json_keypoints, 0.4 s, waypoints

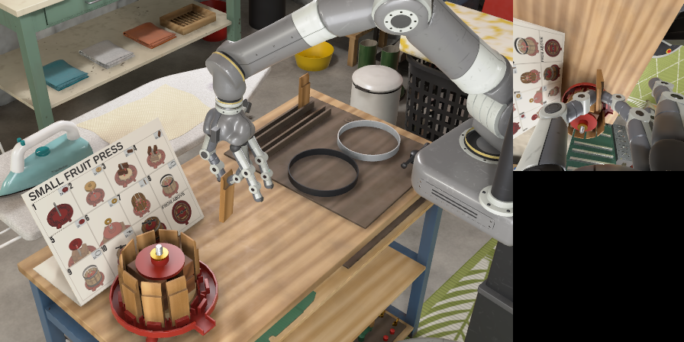R 477 420 272, -1 8 -100, -94 -33 -2, 2, tips 0 -14 175, 30 94 177, 0 12 178, -30 100 175. Base. Camera -523 1233 1266, 59 -53 -61, -67 -74 0
{"arm": {"points": [478.0, 410.6, 391.3, 487.1, 424.1, 271.9, 466.1, 416.7, 271.6], "thumb": [0.0, -13.8, 175.0], "index": [30.3, 94.5, 176.6], "middle": [0.0, 11.7, 177.9], "ring": [-30.3, 99.5, 174.8]}, "base": [0.0, 0.0, 0.000]}

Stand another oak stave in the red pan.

{"arm": {"points": [395.3, 548.4, 393.6, 398.2, 563.5, 274.1, 379.8, 555.8, 274.4], "thumb": [0.0, -2.7, 170.1], "index": [30.3, 94.4, 176.7], "middle": [0.0, -8.3, 168.6], "ring": [-30.3, 99.2, 175.0]}}
